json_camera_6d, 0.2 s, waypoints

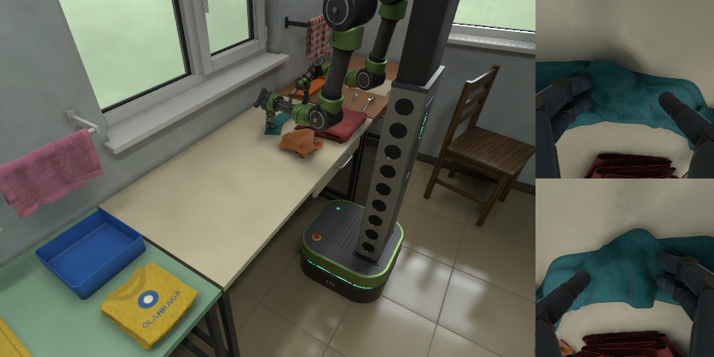R 162 -415 1804, -28 84 47, 84 -2 54, 67, tips 0 -44 145, 12 40 147, -12 40 147. L 24 -300 1664, 9 53 85, 15 -85 51, 68, tips 0 44 146, 12 -41 147, -12 -41 147. Base. Camera 979, -3 -78 -62
{"right": {"position": [0.162, -0.415, 1.804], "rotation": [-0.456, -0.546, 0.703, 0.844, -0.016, 0.535], "gripper": 0.067, "thumb": [0.000, -0.044, 0.145], "index": [0.012, 0.040, 0.147], "middle": [-0.012, 0.040, 0.147]}, "left": {"position": [0.024, -0.300, 1.664], "rotation": [-0.984, -0.087, 0.154, 0.154, -0.845, 0.512], "gripper": 0.068, "thumb": [0.000, 0.044, 0.146], "index": [0.012, -0.041, 0.147], "middle": [-0.012, -0.041, 0.147]}, "base": [0.000, 0.000, 0.000]}

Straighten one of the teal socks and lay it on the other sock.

{"right": {"position": [0.173, -0.418, 1.810], "rotation": [-0.455, -0.544, 0.705, 0.845, -0.016, 0.534], "gripper": 0.073, "thumb": [0.000, -0.044, 0.145], "index": [0.012, 0.046, 0.147], "middle": [-0.012, 0.046, 0.147]}, "left": {"position": [0.022, -0.290, 1.654], "rotation": [-0.984, -0.086, 0.155, 0.155, -0.845, 0.513], "gripper": 0.073, "thumb": [0.000, 0.044, 0.145], "index": [0.012, -0.045, 0.147], "middle": [-0.012, -0.048, 0.147]}, "base": [0.000, 0.000, 0.000]}
